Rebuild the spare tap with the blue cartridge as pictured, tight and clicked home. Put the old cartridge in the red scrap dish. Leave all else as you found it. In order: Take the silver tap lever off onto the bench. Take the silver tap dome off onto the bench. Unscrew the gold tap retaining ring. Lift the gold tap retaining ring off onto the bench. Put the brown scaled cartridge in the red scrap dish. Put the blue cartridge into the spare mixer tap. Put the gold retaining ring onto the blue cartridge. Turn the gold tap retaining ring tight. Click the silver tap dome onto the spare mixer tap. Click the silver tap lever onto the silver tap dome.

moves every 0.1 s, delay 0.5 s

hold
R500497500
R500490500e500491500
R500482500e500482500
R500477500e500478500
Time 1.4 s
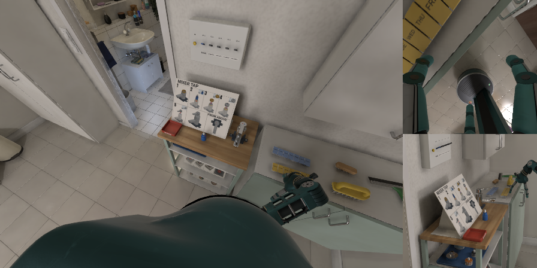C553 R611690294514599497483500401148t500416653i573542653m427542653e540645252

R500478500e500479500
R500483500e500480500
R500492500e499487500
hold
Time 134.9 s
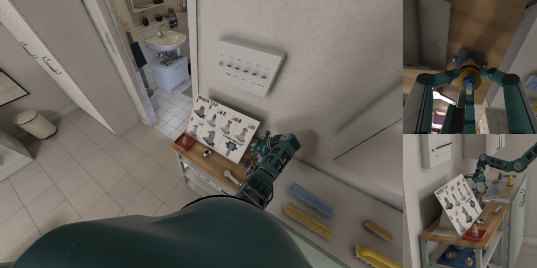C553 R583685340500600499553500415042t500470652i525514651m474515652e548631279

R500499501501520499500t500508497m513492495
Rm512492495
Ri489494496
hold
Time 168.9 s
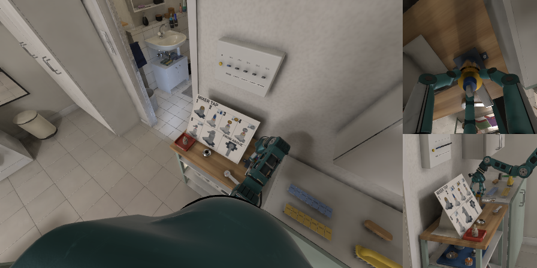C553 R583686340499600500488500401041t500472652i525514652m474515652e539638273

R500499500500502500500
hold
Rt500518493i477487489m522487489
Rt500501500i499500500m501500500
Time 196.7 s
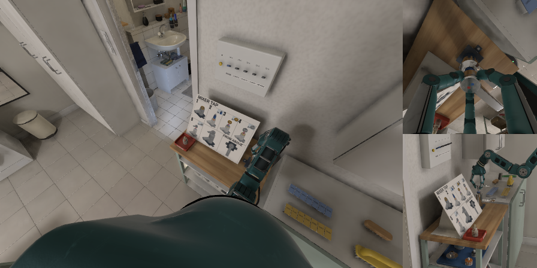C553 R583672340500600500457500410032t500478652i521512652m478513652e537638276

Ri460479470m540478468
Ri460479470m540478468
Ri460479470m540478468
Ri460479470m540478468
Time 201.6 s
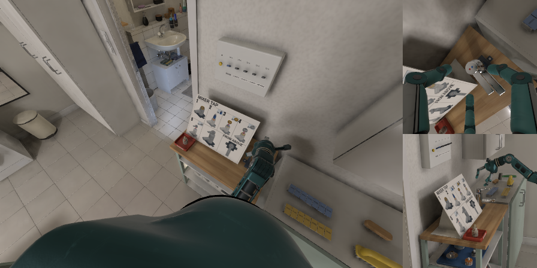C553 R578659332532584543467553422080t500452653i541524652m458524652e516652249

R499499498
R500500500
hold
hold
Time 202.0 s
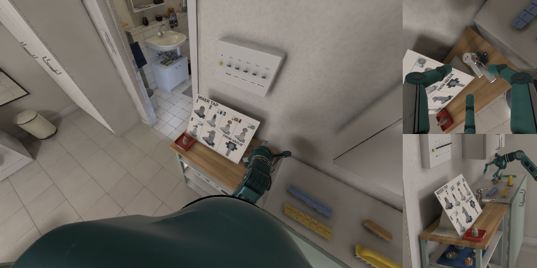C553 R570650321534582546468556423080t500452653i541524652m458524652e511653241

hold
hold
hold
hold
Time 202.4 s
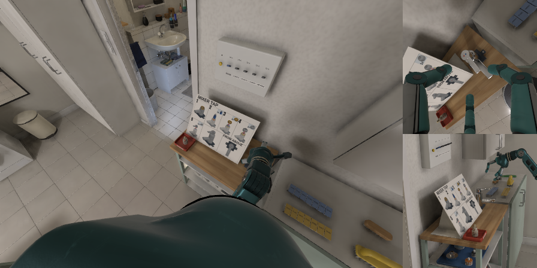C553 R568649319533583545467554423080t500452653i541524652m458524652e510653241

hold
hold
hold
hold
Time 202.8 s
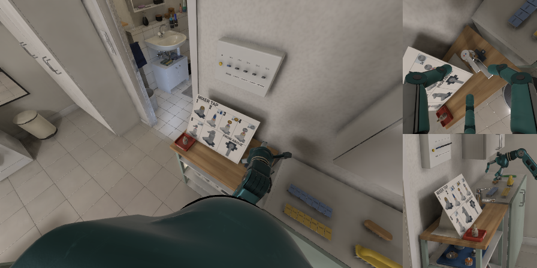C553 R568649319533583545467554423080t500452653i541524652m458524652e510653241

hold
hold
hold
hold
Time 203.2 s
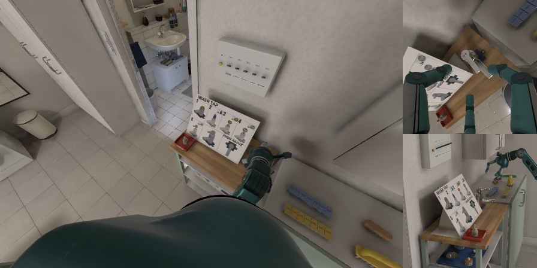C553 R568649319533583545467554423080t500452653i541524652m458524652e510653241

done
